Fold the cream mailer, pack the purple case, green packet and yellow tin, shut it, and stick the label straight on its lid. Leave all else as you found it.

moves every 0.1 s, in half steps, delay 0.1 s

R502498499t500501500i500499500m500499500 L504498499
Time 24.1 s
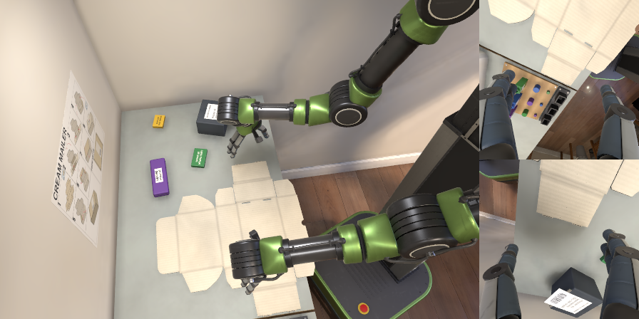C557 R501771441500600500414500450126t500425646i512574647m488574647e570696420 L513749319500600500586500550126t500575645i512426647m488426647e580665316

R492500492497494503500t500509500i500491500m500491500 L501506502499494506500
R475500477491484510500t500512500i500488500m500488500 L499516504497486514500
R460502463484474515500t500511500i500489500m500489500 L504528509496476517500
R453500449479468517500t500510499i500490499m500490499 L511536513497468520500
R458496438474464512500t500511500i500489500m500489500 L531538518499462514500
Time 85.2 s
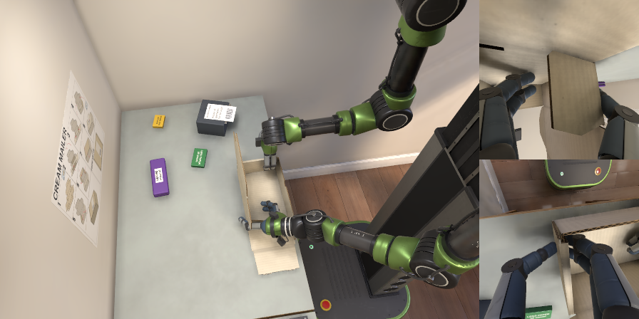C557 R518786429501599484512484402003t500490641i512510645m488511645e603709426 L505788381446557562419485444079t500552645i512456644m488457647e606710315

R498502501
hold
hold
hold
R498502501
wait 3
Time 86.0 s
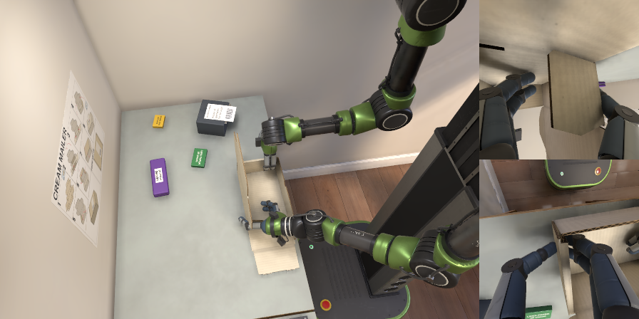C557 R518786429501599484512484402004t500489641i512510646m488511645e603709426 L505788381446557562419485444079t500552645i512456644m488457647e606710315

Rt500519490i500480490m500480490
Rt500509496i500491496m500491496
Rt500499500i500501500m500501500
Rt500498500i500502500m500502500
Rt500498500i500503500m500503500
Rt500497500i500503500m500503500
Rt500488502i500513500m500513500
Rt500480503i500517500m500516500
Rt500485503m500514500
Rt500492502i500509501m500508501
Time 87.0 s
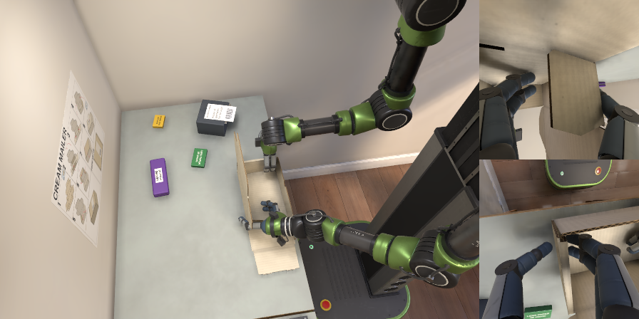C557 R518786429501599484512484402034t500474644i512525646m488525646e603709426 L505788381446557562419485444078t500552645i512456644m488457647e606710315

Rt500498501
R500488506495502497500t500499501
R503468511488504497500
R502446515478508497500
R500430516468512496500
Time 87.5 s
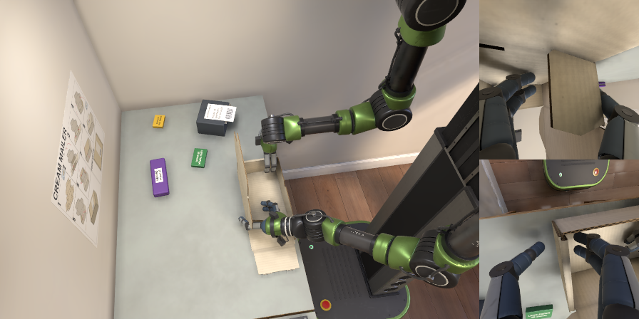C557 R519784429502598481511481402045t500469646i512530647m488530647e604709426 L505788381446557562419485444078t500552645i512456644m488457647e606710315

R495424521462516497500
R487426526457518497500
R473434541459522500500
R459442556460526502500
R439456569462530503500
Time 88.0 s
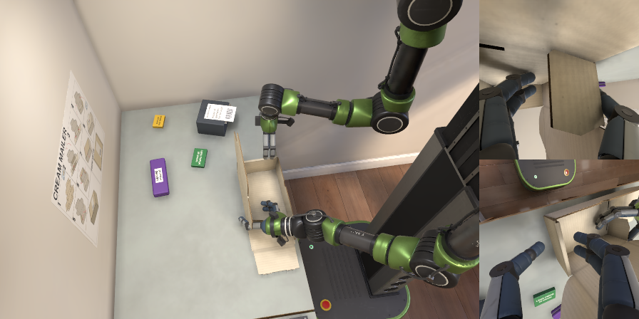C557 R516767434498588453498453412045t500469646i512530647m488530647e598709423 L505788381446557562419485444078t500552645i512456644m488457647e606710315

R426470572464530503500
R411490568468530502500
R398506559474528504500
R389518546480526505500
R388522534484524504500
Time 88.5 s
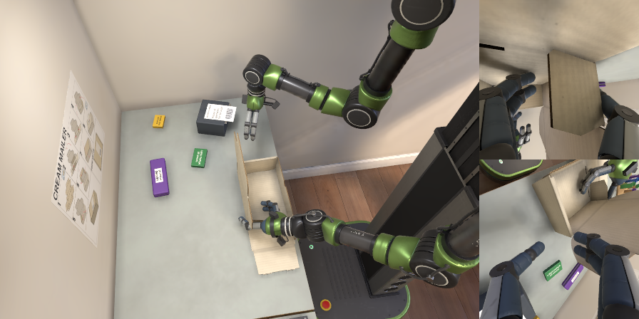C557 R501762447485575436483434427045t500469646i512530647m488530647e583709430 L505788381446557562419485444078t500552645i512456644m488457647e606710315

R402518510489516503500
R423510485
R458504461498504501500
R497502446
R540502456
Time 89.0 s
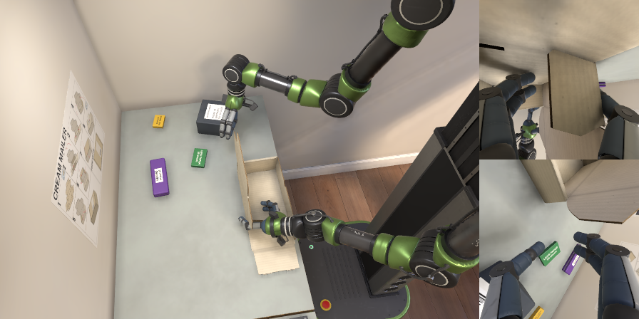C557 R482765446476569432477428435045t500469646i512530647m488530647e569706436 L505788381447557562418485444078t500552645i512456644m488457647e606710315

R571502481
R589500490
R593496482
R583486457
R565472432
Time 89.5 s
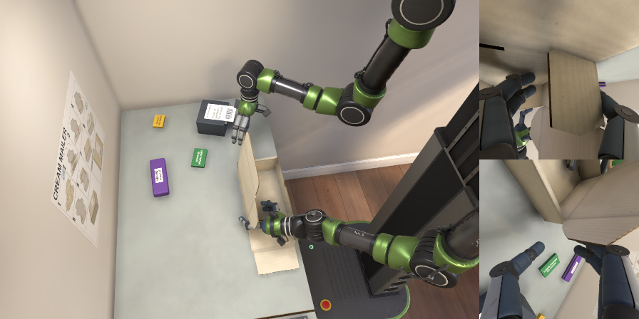C557 R495765441475569432477428435044t500469646i512530647m488530647e582709430 L505788382447557562418485444078t500551645i512457644m488457647e606710315

R544464414i500502500
R526462405i500503500
R500470411i500504500
R473482421
R454494437i500501500
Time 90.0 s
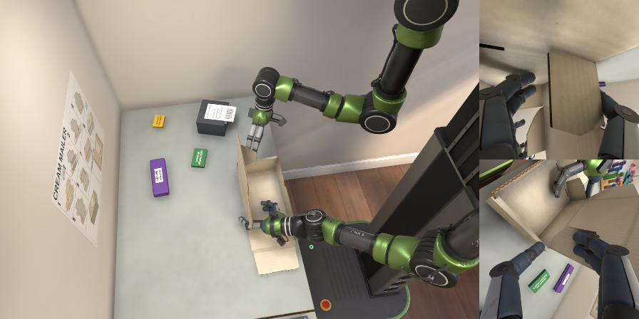C557 R505758423475570433477428434043t500469646i512530646m488527646e596709424 L505788382447557562419485444078t500551645i512457644m488457647e606710315

R450502452m500505501
R462504472
Rm500506501
hold
Rm500506501
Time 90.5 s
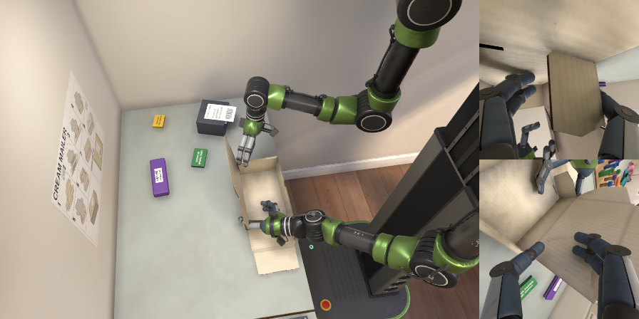C557 R497758415476569432477428435044t500469646i512531646m488528646e591710425 L505788381447557562418485444079t500552645i512456644m488457647e606710315

Rm500506501
Rm500506501
Rm500506501
Rm500506501
R503498503t500505500i500494500m500497501
R523488508i500489500m500496500
R545480511502500499500t500505500i500494500m500495500
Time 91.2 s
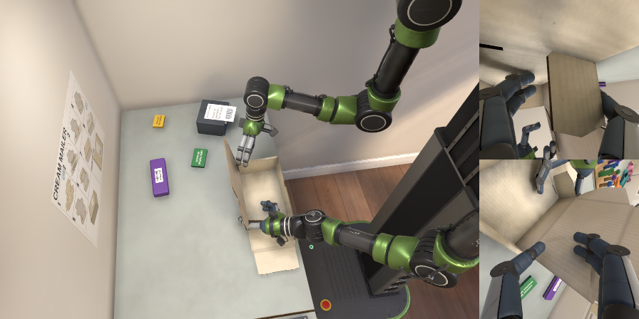C557 R498757415476569432477428435038t500472646i512526646m488528647e592710425 L505788381447557563418485444079t500552645i512456644m488457647e606710315

R565478512506500500500t500505500i500495500m500494500
R573484504513500499500t500505500i500497500m500495500 L500518498493494504500
R569502480523500500500t500504499m500498500 L500510492495484497500
R558526459533500500500t500511496i500491497m500492497 L500502484495476488500
R542554447537500501500t500516494i500487496m500488496 L501492473495474480500
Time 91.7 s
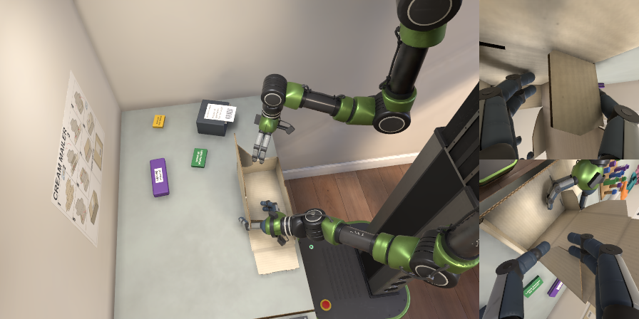C557 R511755415476575439476434428026t500478645i512521646m488521646e604709423 L505788381446559560420487441078t500551645i512456645m488457647e606710315

R526578447532502502500t500498501i500501501m500500501 L506486460496478474500
R507600456522502502500t500493503m500504502 L517480442498488468500i500499501m500496500
R490610467514502503500 L528480429503494464500t500501500i500497500m500495500
R483606477507502504500 L537476427509494463500m500496500
R485594484505502503500 L541474436518490463500
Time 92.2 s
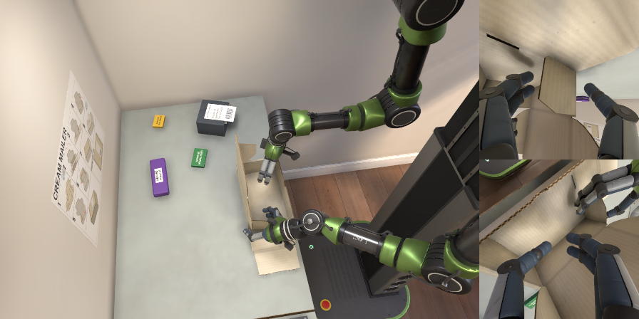C557 R513776405474585455476449417023t500479645i512520647m488519646e608708428 L509785368456571554427506432079t500549646i512452646m488453647e614709310

R492580492 L540474448521486464500
R498568500502502500500 L535476461525484467500
R503552505 L530478470525480467500
R506538510 L524480477525478467500
R504522507 L521482483524478469500
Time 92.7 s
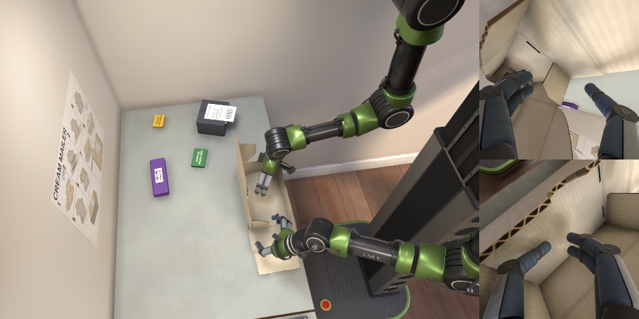C557 R512790405473586457476450417021t500482644i512520647m488520646e605709427 L516780360467571562441536427080t500549646i512452646m488452647e622708309

Rt500496502 L518484484524478469500
Rt500492503 L517486484524478469500
Rt500490504 L515486483523478467500
Rt500488504 L514486485523478467500
Rt500486505 L511488488521478466500
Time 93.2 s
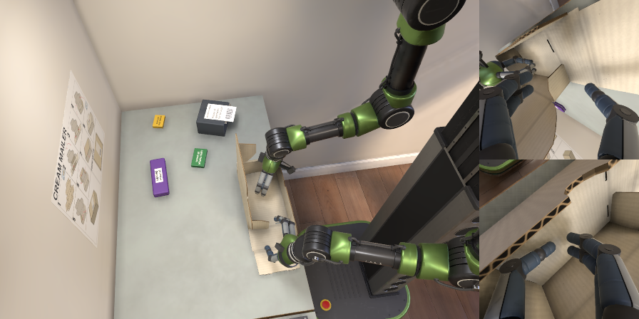C557 R512790406473586457476451416017t500486643i512520647m488520646e605709427 L520777357471567568462558428080t500549646i512452646m488452647e623708311

Rt500485505 L511490490519478466500
Rt500483505 L508492494518478463500
Rt500482505 L507494496518478463500
Rt500481505 L507496496518480463500
Rt500480505 L507496496516480463500
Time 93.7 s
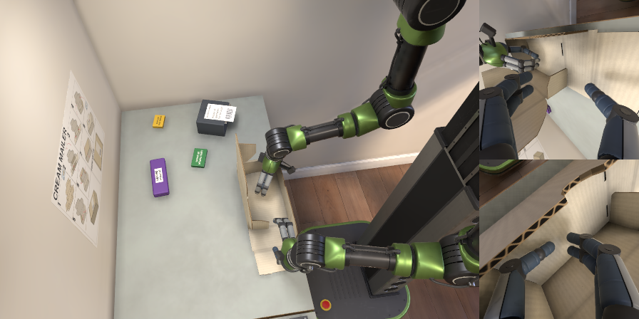C557 R512790405472586457476451416018t500485643i512520647m488520646e605709427 L522775355477563574495575434080t500549646i512452646m488452647e619708314

Rt500479505 L508496494516480463500
Rt500478505 L508498494516478463500
Rt500477505 L506500493515480465500
Rt500476505 L505500495514482469500
Rt500475505 L505500497510486476500
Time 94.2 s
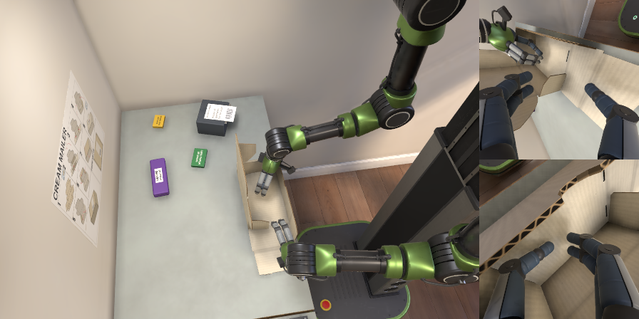C557 R512790405472586457476451417019t500483644i512520647m488520646e605709427 L524774353482560578525580445080t500549646i512452646m488452647e614709315

Rt500474505
Rt500473505
Rt500473505 L500502500500500498500
Rt500472505
Rt500471505
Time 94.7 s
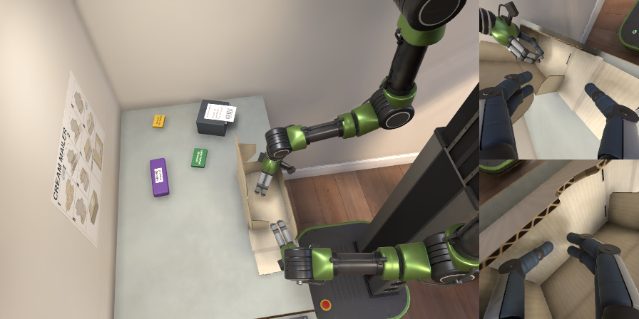C557 R512789405472586457476450417021t500482644i512520647m488520646e605709427 L525774353483559579531579448080t500549646i512452646m488452647e613709315

Rt500471505 L500500502t500499500i500502500m500502500
R503518503t500470504 L517506504501500496500t500491500i500506500m500505500
R505522503 L544516507501498490500t500490500
Rt500470504 L569522513500498485500t500496500i500506500m500505500
Rt500469504 L582522519501498482500t500496500i500505500m500505500
L563516537500498485500i500505500m500505500
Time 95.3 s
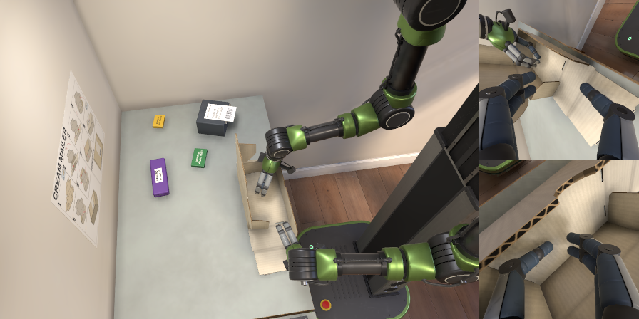C557 R512789405472586457476450417021t500482645i512520647m488520646e605709427 L533777354485559579536578448067t500542646i512458646m488457647e618709315

Rt500468504 L529512555501500490500t500495499i500503500m500503500
Rt500467504 L492506564500504500500t500499500i500501500m500501500
L466502560501510511500i500501500m500501500
Rt500466503 L449500545500516523500t500501500
L438498532500522531500
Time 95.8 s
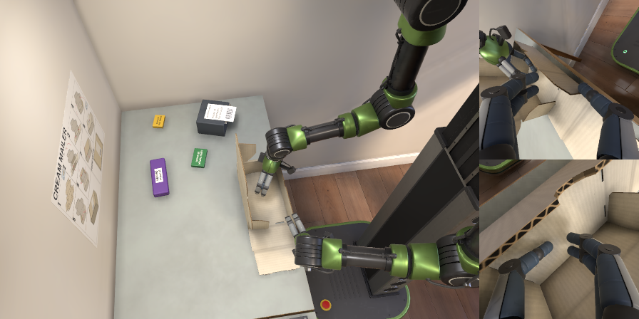C557 R512789405472586457476450417021t500482645i512520647m488520646e605709427 L536779365488559580536577448061t500539646i512461646m488461647e616709313

Rt500465503 L432498541500522533500m500501500
L432496563498522531500
R505522503 L457498588497520528500
Rt500465503 L489500602497518528500
L518500593498514524500t500498500
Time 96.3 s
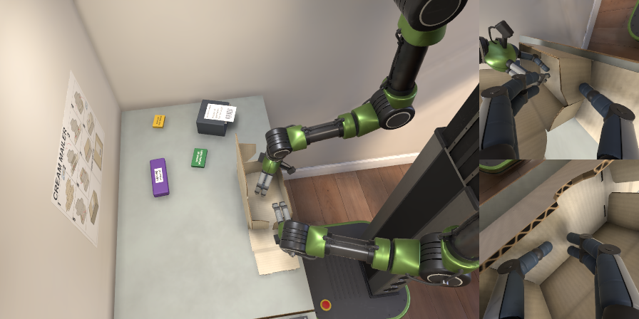C557 R512789405472586457476450417022t500481644i512520647m488520646e605709427 L524778377488557581509582443061t500540645i512462646m488462647e607710315

L531502572498510518500
L528500544499506510500
hold
L497498495
L481498470
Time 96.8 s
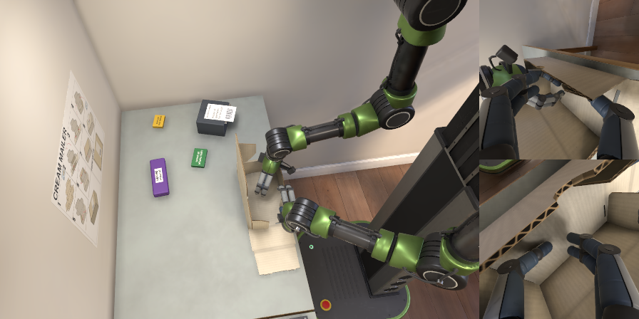C557 R512789405472586457476450417022t500481644i512520647m488520646e605709427 L529778389487557581497582442061t500539645i512462646m488462647e609709314

L477496443
L481494419498500500500
L493494405492500498500
L499494405484498496500
L500496411475496492500t500501500
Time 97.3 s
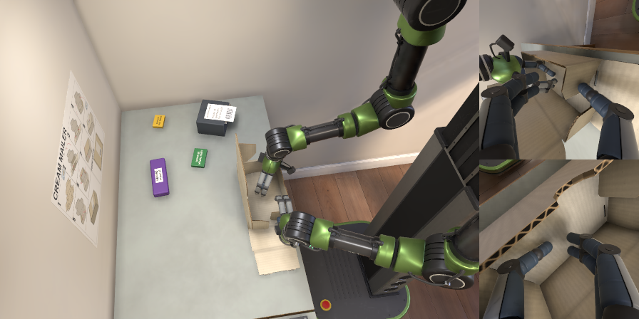C557 R512789405472586457476450417022t500481644i512520647m488520646e605709427 L526777374488559580497580441060t500538645i512462646m488462647e613709313

L495498422466494489500
L491498430460494488500
L489500431458494487500
L489500431458494487500
L489504431458492487500
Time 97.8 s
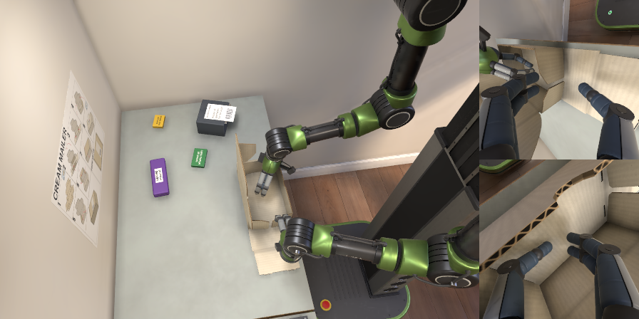C557 R512789405472586457476450417022t500481644i512520647m488520646e605709427 L525777356490578562506563422060t500539645i512462646m488462647e611709314

L490514434457494489500
L493530436459494490500
L497540448465498491500
L499542463472498495500
L502534478482500498500
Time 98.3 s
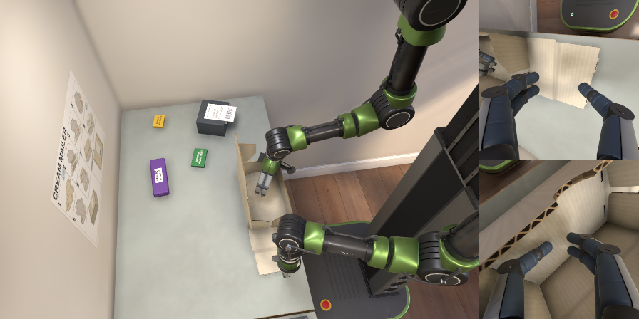C557 R512789405472586457476450417022t500481644i512520647m488520646e605709427 L524782342495592538513538408060t500539645i512462646m488462647e606710315

hold
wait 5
L497500503
hold
hold
hold
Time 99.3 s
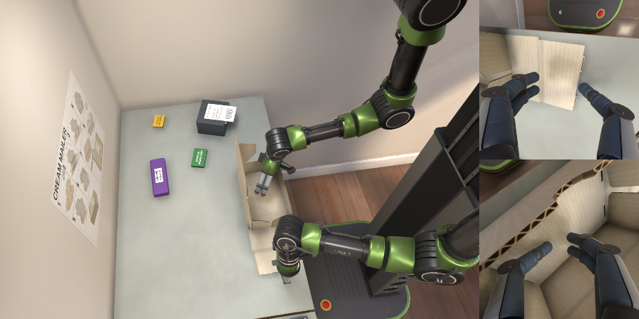C557 R512789405472586457476450417022t500481644i512520647m488520646e605709427 L524786339495594532513533406060t500539645i512462646m488462647e605710316

R505522503 L499512504
R506522501 L499522504502498499500
L499522504
L497512505
L495504511
L495502519
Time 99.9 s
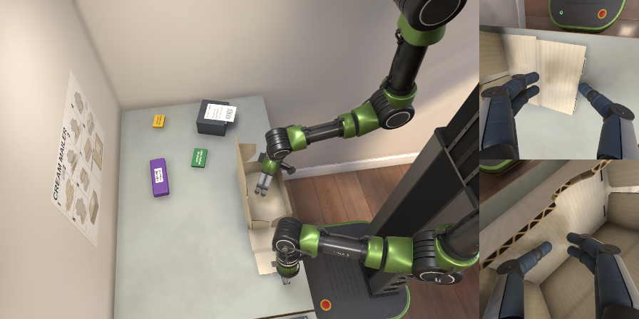C557 R512789405472586457476450417023t500480644i512520647m488520646e605709427 L524789340495594533514534407060t500539645i512462646m488462647e604710316

L498502518
hold
hold
hold
L498500510t500498500
L496496516500500500500
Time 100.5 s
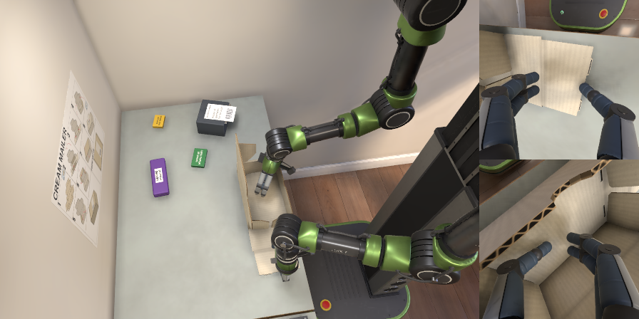C557 R512789404472586457476451416023t500480644i512520647m488520646e605709427 L524788342495594533514533407062t500540645i512462646m488462647e604710316

L495492521498500500500t500498501
L495484521494500499500t500497501
L494472523486500499500t500494500
L494462525480500497500t500491500
L494456533476500496500t500489499
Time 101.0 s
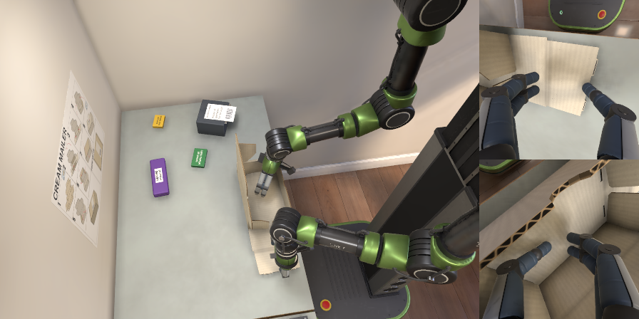C557 R512789404472586457476451416023t500479644i512520647m488520646e605709427 L523785345496596527514528405067t500546646i512462646m488462647e601709317

Rt500467503 L492456541476500496500t500487499
L490462549476500496500t500486499
L491470545480502497500t500485499
Rt500468503 L496478517498502500500t500484498
L500486484518502502500t500483498
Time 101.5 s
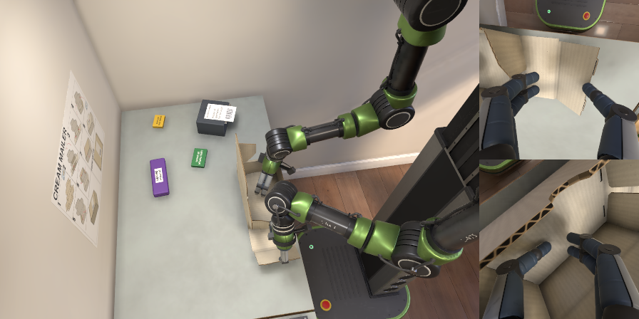C557 R512789404472586457476451416023t500479644i512520647m488520646e605709427 L522777350498599510515511402066t500545646i512462646m488462647e595709321

L505498456534500504500t500485498
R508524502t500468504 L506506444540500506500t500489499
L508518444542500506500t500503501
L506528452542500506500t500509501
L506534460542500506500t500510501
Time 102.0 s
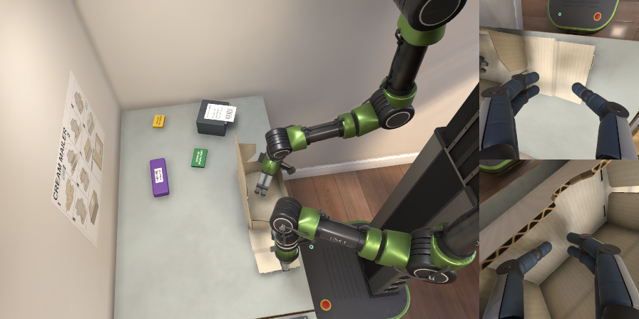C557 R512789405472586457476450417023t500480644i512520647m488520646e605709427 L523777342496594533514534407052t500531645i512462646m488462647e606710315

L504534468542500506500
L504532476542500506500
Rt500468504 L502526484541500508500
L501520490535498507500
Rt500469504 L500516494528498505500
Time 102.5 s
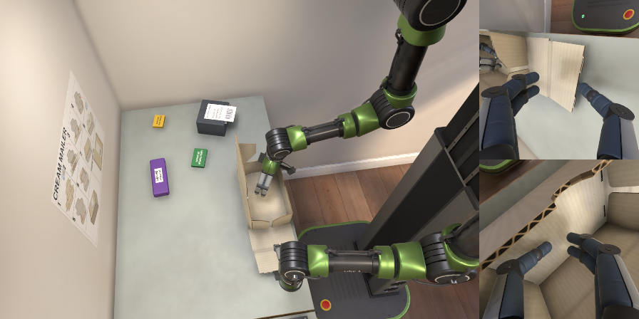C557 R512789405472586457476451416023t500480644i512520647m488520646e605709427 L524784337492579561511562422060t500539645i512462646m488462647e611709316

hold
L498504500506500501500
L498500501
hold
L500500502500500500500
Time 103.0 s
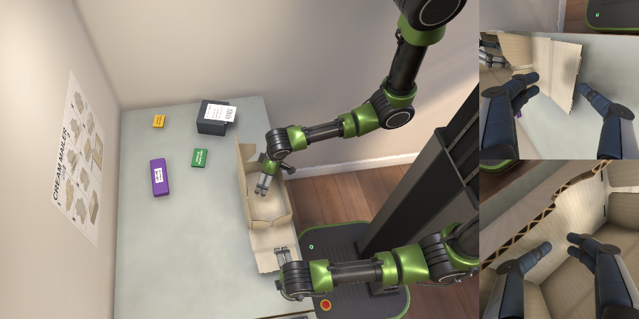C557 R512789405472586457476451416023t500480644i512520647m488520646e605709427 L524785336490572568510569428060t500539645i512462646m488462647e611709316

hold
Rt500470504 L498500508508500502500
R506524501 L497500520520500503500
L495498530532500504500
L493492535540500506500
L491470535540498506500
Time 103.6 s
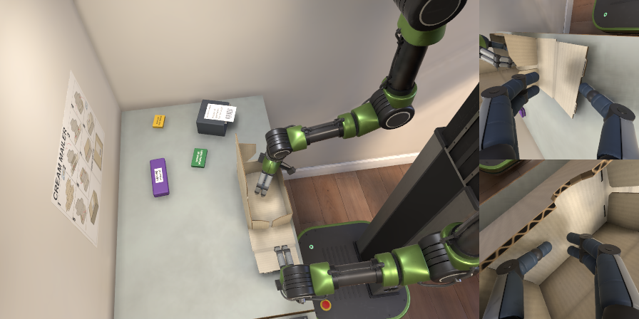C557 R512789404472586457476451416023t500480644i512520647m488520646e605709427 L524784339488563577509578437061t500540645i512462646m488462647e610709316

L491438535536494505500
L488410538533490506500
Rt500471505 L488398548532488506500
L486402564531484508500
L484414580529482507500
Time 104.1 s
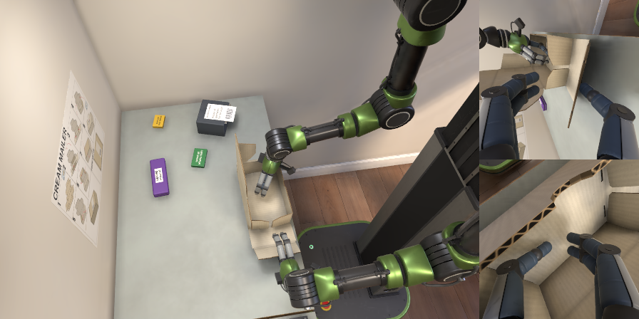C557 R512789405472586457476451416022t500480644i512520647m488520646e605709427 L522769348481541589508591460061t500540645i512462646m488462647e615709317

L480436594527482507500
R506524500 L480460604525486506500t500498501
L479480606521488505500
Rt500470504 L481492598519488505500
L488504563516490504500
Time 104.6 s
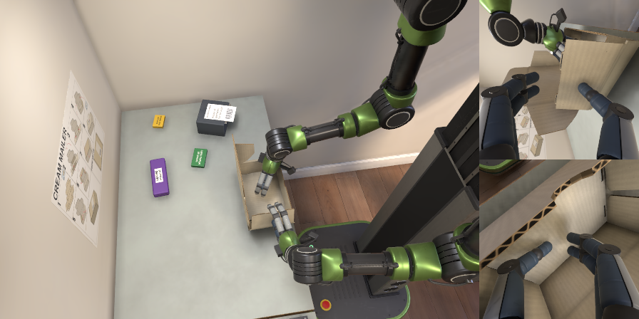C557 R512789405472586457476451416022t500481644i512520647m488520646e605709427 L518757369469523592507597478059t500538646i512462646m488462647e618709314

L496514507515492506500
L504536468513494505500
L507564456513494505500
Rt500469504 L505582470508498502500t500502499
L501586486498502500500
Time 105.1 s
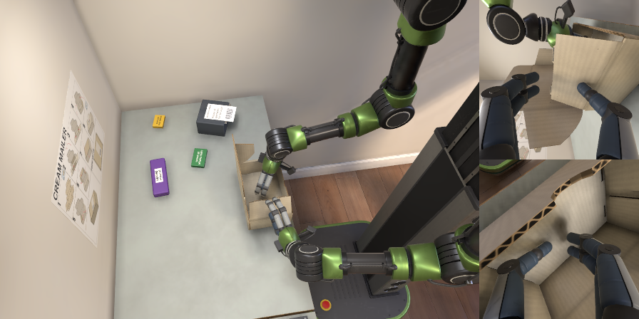C557 R512789405472586457476451416022t500481644i512520647m488520646e605709427 L518764368463512592504599489059t500537646i512462646m488462647e617709315

L499572496485508494500t500505500
L499554498471512491500t500507500
L499532496462512486500t500502500
L502522492456510485500
L501520494454508484500t500499500
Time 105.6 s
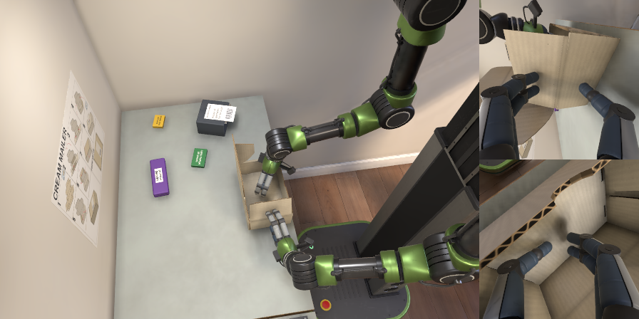C557 R512789405472586457476451416022t500481644i512520647m488520646e605709427 L519776367470528591508596474062t500540645i512461646m488462647e612709315

L500520498454504486500
L498522501456502487500i500501501
L499526506462500488500
Rt500469504 L497524514466502489500i500506501
L494520525466506489500i500509500
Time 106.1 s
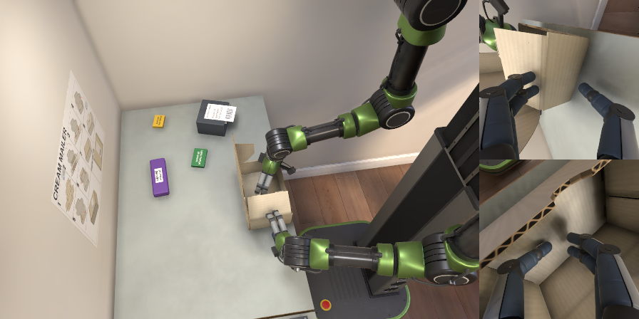C557 R512789405472586457476451416022t500480645i512520647m488520646e605709427 L519781366477556579516583446065t500539645i512455647m488458646e609709315

Rt500469504 L490508532461510490500i500510499m500505500
L488500540457512489500i500510499m500506500
L488494538453512488500i500509500m500506501
Rt500468504 L489494534453510488500m500505500
L490498531451510490500
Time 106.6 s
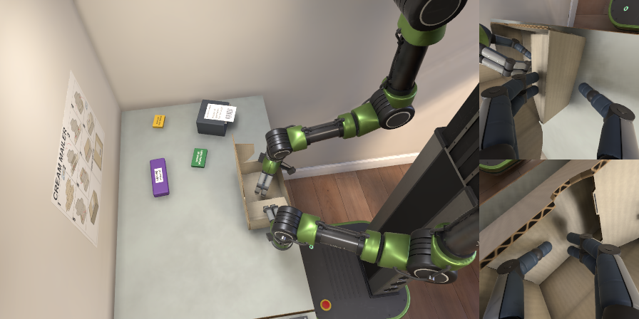C557 R512789405472586457476451416022t500480644i512520647m488520646e605709427 L518782371485576564516566426060t500539645i512463646m488462646e601709317

L492506533451510490500m500502500
L492512533455508491500i500502500m500499500
L494516532463506493500i500500501m500498500
L496514524472504495500i500499500
Li500498500
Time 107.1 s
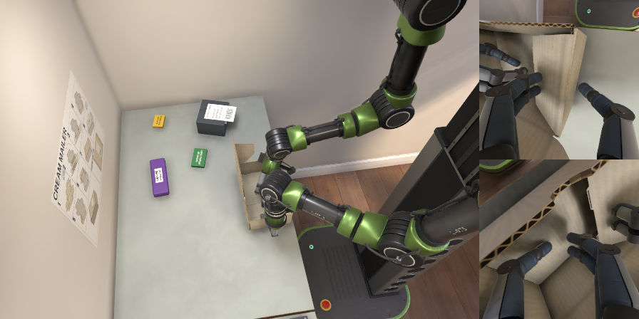C557 R512789405472586457476451416022t500480644i512520647m488520646e605709427 L517783377494594534514534407058t500539645i512466647m488463646e586707328

L499504506i500498500
Li500498500
R506524500 Li500498500
hold
Li500498500
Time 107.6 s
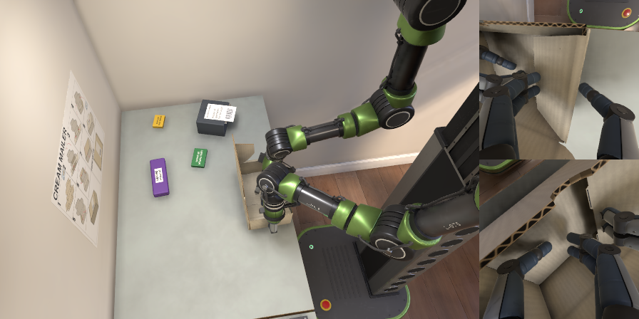C557 R512789405472586457476451416022t500480645i512520647m488520646e605709427 L517784378495595530514530406060t500539645i512463646m488463646e585706330

hold
L498504500
hold
hold
Rt500467503
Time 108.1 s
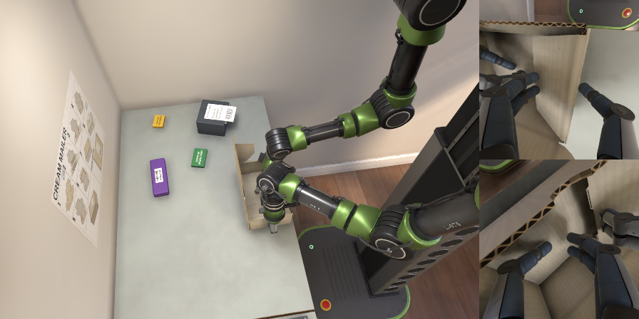C557 R512789405472586457476451416022t500480645i512520647m488520646e605709427 L516784378495595530514530406060t500539645i512462646m488462646e585706330

Li500500501
Lm500499501
hold
L500502500t500496500
Rt500468504 L500504498t500488501
Lt500488500i500500499m500500499
L499508498494500499500t500496499i500506499m500506499
L498512500488500497500i500507499
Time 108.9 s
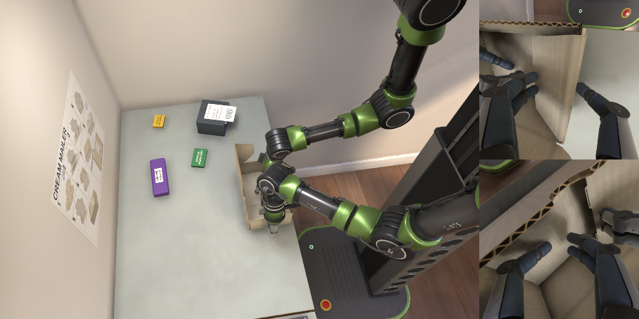C557 R512789404472586457476451416023t500480644i512520647m488520646e605709427 L517784377495595530514530406056t500533646i512460647m488460647e585706329

L498514501483498496500
L498514500481498495500t500496500i500507500m500506500
L499512496484498498500t500496500m500505500
L501510490t500495500m500504500
Rt500469504 L501506488t500495500i500504500m500504500
